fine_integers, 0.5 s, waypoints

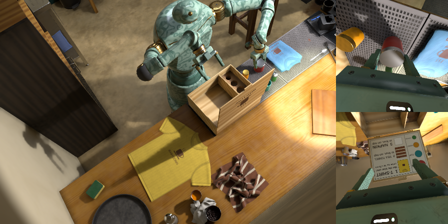R 500 -113 399, 74 9 -67, -11 99 1, 109. L 481 286 69, 21 0 -98, 1 100 1, 61. Base. Camera 1142 -649 1650, -43 15 -89, 58 80 -15
49980,-11325,39851,-1236,23008,650,10863,48056,28647,6894,100,29306,65,6143,0,0,0

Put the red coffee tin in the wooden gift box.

49967,-11314,39852,-1174,22947,618,10863,48060,28648,13465,92,29282,65,5657,49,-4,-5
